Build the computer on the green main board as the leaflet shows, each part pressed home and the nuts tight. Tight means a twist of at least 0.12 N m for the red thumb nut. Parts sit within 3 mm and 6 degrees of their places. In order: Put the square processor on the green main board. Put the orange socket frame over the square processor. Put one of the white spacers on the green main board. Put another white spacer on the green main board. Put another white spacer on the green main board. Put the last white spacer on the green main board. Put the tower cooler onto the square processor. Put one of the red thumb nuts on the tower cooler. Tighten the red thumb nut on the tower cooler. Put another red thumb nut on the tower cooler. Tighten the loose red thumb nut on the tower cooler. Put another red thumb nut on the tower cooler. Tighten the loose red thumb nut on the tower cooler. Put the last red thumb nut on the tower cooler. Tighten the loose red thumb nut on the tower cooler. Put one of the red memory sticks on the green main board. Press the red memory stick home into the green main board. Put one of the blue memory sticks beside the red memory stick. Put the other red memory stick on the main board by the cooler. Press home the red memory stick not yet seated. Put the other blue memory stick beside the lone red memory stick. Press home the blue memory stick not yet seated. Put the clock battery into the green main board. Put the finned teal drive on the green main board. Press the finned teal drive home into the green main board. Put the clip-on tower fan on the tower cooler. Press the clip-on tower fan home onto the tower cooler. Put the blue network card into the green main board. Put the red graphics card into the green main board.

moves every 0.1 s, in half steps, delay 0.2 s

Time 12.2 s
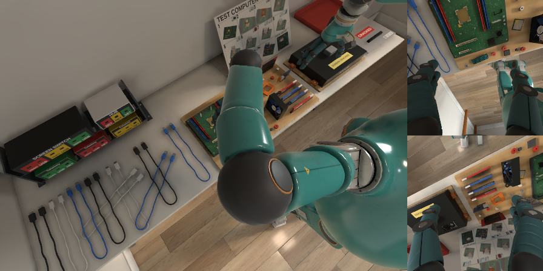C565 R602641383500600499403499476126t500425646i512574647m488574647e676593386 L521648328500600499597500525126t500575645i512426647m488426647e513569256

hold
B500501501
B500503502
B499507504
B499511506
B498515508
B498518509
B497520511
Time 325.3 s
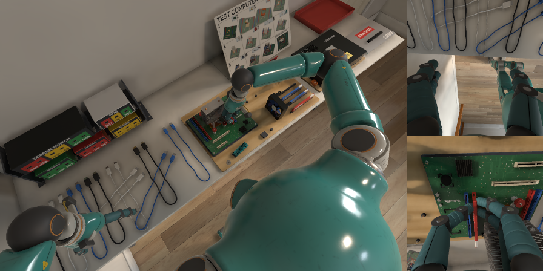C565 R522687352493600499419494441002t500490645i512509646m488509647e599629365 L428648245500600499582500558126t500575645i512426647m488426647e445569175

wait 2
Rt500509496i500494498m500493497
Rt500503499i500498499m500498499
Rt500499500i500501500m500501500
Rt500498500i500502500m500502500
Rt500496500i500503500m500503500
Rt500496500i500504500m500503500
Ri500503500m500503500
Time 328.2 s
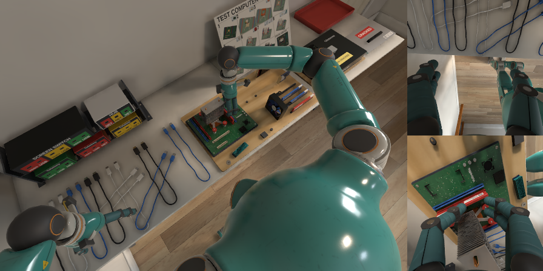C565 R517680357506598480525479406032t500475646i512524647m488524647e587629366 L428648245500600499582500558126t500575645i512426647m488426647e445569175

hold
hold
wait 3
R500506500498500499500
R501512498
R499518497
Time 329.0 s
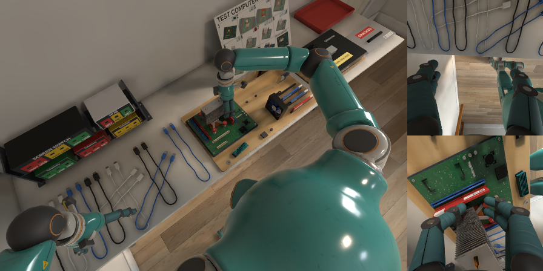C565 R516680357505598480525479405032t500475646i512524647m488524647e587629366 L428648245500600499582500558126t500575645i512426647m488426647e445569175

R500520500500498500500
R500524500
R502528497t500497501
R505534496t500495502
R506538494t500493503
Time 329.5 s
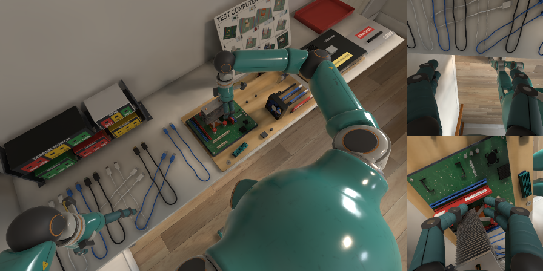C565 R515682357505598481526480405028t500480643i512524647m488524647e587630366 L428648245500600499582500558126t500575645i512426647m488426647e445569175

Rt500491504
Rt500488506
Rt500487506
Rt500485507
R509534494t500484507
Rt500483507
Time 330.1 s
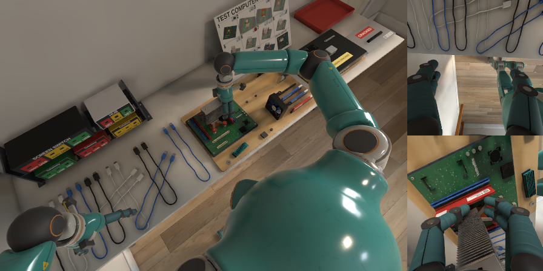C565 R515683357504598482526482405026t500482642i512524647m488524647e587630366 L428648245501600499582500558126t500575645i512426647m488426647e445569175

R509534494t500482507
R509526494t500480507
R508516495t500480506
R507508497t500480505
R504502498t500481504
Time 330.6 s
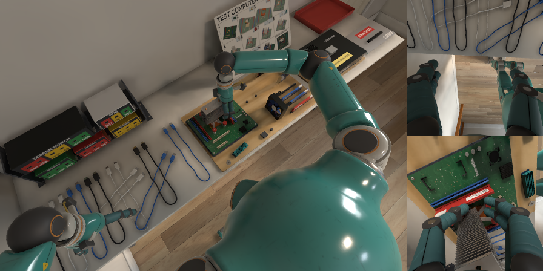C565 R515682357505598482526481405029t500478645i512524647m488524647e587630366 L428648245500600499582500558126t500575645i512426647m488426647e445569175

R503498502t500482503
R502498504
R502500504t500490500
R501502503t500496500
Rt500500499
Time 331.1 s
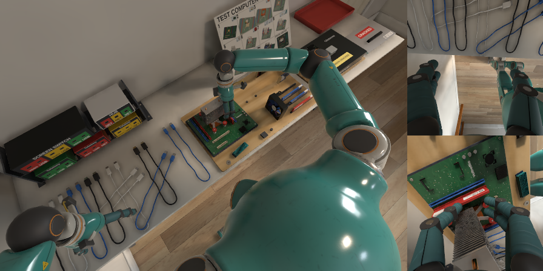C565 R516681356506598480526479406042t500465649i512524647m488524647e587629366 L428648245500600499582500558126t500575645i512426647m488426647e445569175

Rt500504499
R500504500t500506498
R500508500t500507498
R500514500t500508498
R501520498t500507499
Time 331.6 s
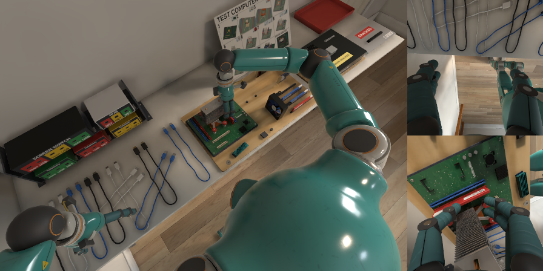C565 R516681356506598479526479406040t500467647i512524647m488524647e587630366 L428648245500600499582500558126t500575645i512426647m488426647e445568175

R502526497t500507499
R502532494t500506500
R503538492t500506500
R505542489
R504542486t500503502
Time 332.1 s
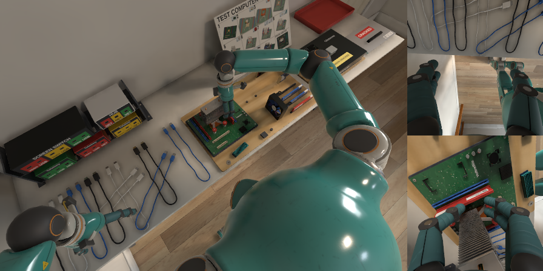C565 R515682358504598482525482405033t500475644i512524647m488524647e587630366 L428648245500600499582500558126t500575645i512426647m488426647e445568175

hold
Rt500500504
hold
Rt500498504
Rt500498504
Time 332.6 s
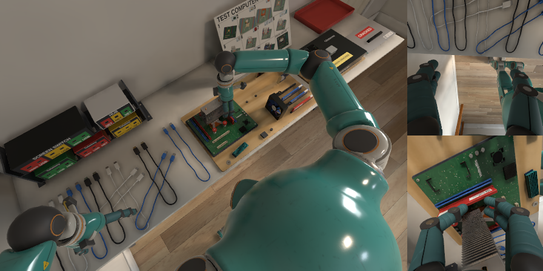C565 R515683359503599484525484405029t500478644i512524647m488524647e587630366 L428648245500600499582500558126t500575645i512426647m488426647e445569175

R505536482t500497504
R506516483t500497504
R506494483t500497504
R506482490t500499503
R512472500t500501501
R531462510t500501498
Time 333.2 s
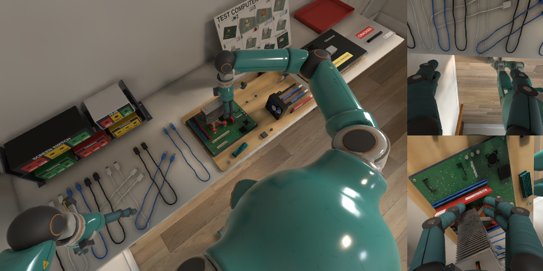C565 R516681357506598481526480406033t500474648i512524647m488524647e587630366 L428648245500600499582500558126t500575645i512426647m488426647e445569175

R547460516498504499500t500511497i500496500m500495500
R547464516500518500500i500490500m500494499e550470499
R542472512501538498500i500495500m500494500
R550484515504562498500i500495500m500494500
R562494518507578497500i500496500m500495500
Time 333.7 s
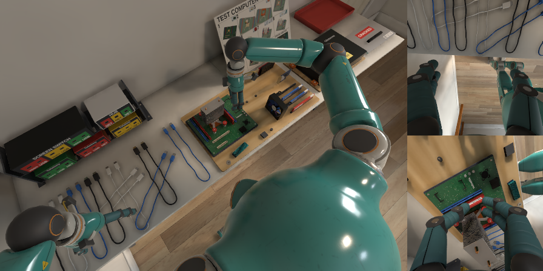C565 R526671360503598480512480403018t500484646i512518647m488519647e598623366 L428648245500600499582500558126t500575645i512426647m488426647e445568175

R568498520507586497500t500503499i500497499m500498499
R570498521505588496500t500500499i500498500m500498500
R568498520505588496500i500499500e582462467
R568500520507590497500t500499500e578458462
R568500520507588497500e568458460
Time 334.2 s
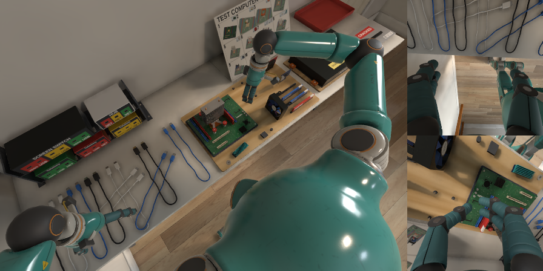C565 R543669366493599488439486422012t500485645i512515646m488515647e621615360 L428648245500600499582500558126t500575645i512426647m488426647e445568175

R568500520505588496500
R565498520500588496500
R565498520499588494500
R567498521498590492500
R567498521498588492500
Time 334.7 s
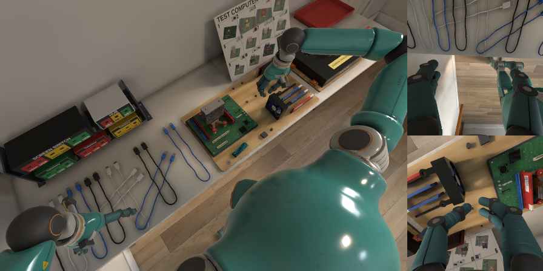C565 R561669372492600498401491492012t500485645i512514647m488514647e637605348 L428648245500600499582500558126t500575645i512426647m488426647e446569175

R566500523497588493500
R564500522497588493500
R561506520498586492500
R555516518500578493500
R536548511500548496500
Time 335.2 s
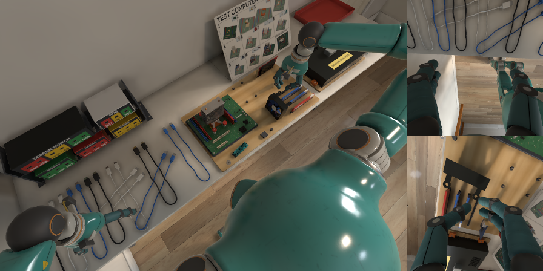C565 R579669377498600500426499567012t500485645i512514647m488514647e644597340 L428648245500600499582500558126t500575645i512426647m488426647e446569175

R516574505
R503562502500502500500
R500532500
R498512499
hold
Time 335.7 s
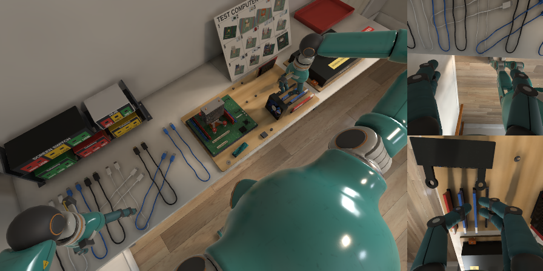C565 R584681379500600500443500582012t500485645i512514647m488514647e644599341 L428648245500600499582500558126t500575645i512426647m488426647e446569175

hold
R500500500
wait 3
R500518500
R500536500
R501540498
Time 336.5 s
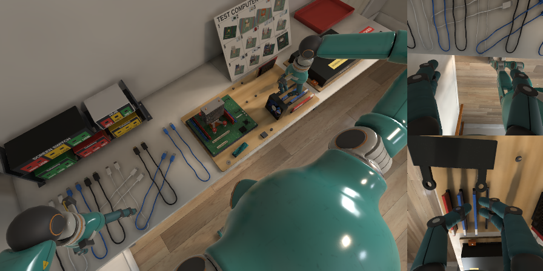C565 R584683379500600500442500582012t500485645i512514647m488514647e644600341 L428648245500600499582500558126t500575645i512426647m488426647e446569175

R500532500
R500522500
R500512500
hold
hold
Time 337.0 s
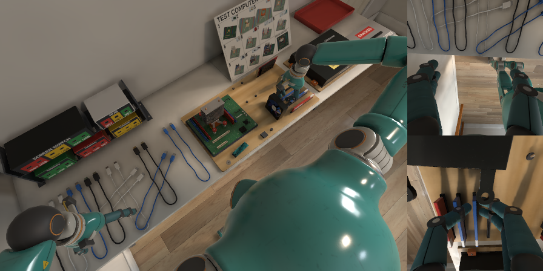C565 R584691379500600500442500582012t500485645i512514647m488514647e643603343 L428648245500600499582500558126t500575645i512426647m488426647e446569175

Rt500503500i500496500m500495500
Rt500504500i500495500
Rt500504500i500495500m500494500
Rt500504501i500495500m500494500
Rt500499500i500495500m500497500
Rt500503499i500498499m500497499
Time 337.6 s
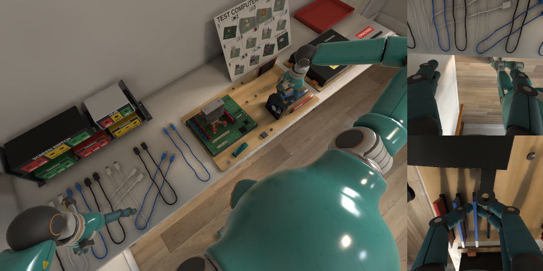C565 R584691379500600500442500582005t500488645i512510647m488510647e643603343 L428648245500600499582500558126t500575645i512426647m488426647e446569175

Rt500508496i500495497m500494497
Rt500514494i500493496m500491496
Ri500492496m500491495
Rt500513494i500491496m500490495
hold
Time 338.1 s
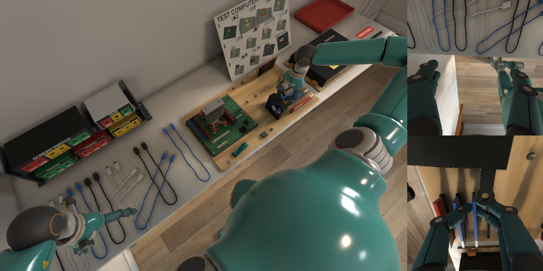C565 R584691379500600500442500582002t500489645i512508646m488508647e643603343 L428648245500600499582500558126t500575645i512426647m488426647e446569175

hold
R500496500
R500492500
R500484500
R500476500
R500452500
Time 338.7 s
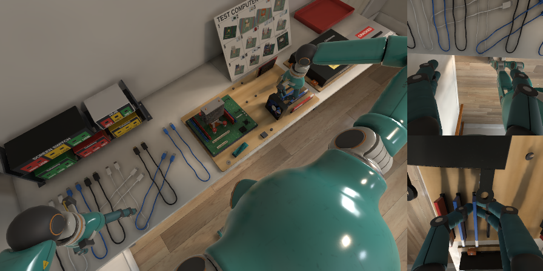C565 R584689379500600500442500582002t500489645i512508646m488508647e643602342 L428648245500600499582500558126t500575645i512426647m488426647e446569175

R500424500
R500398500
R493390496500496500500
R465422480500468504500
R435464464501438510500
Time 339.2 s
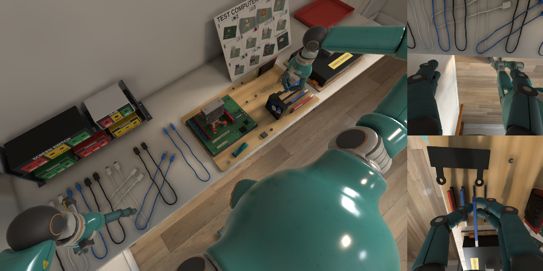C565 R583667379500600501441499581002t500489645i512508646m488508647e645595338 L428648245500600499582500558126t500575645i512426647m488426647e446569175

R414498453501422513500
R406512450500414514500e473528539
R403516451502412515500e464534546
R402514450504412517500
R406518447502412515500
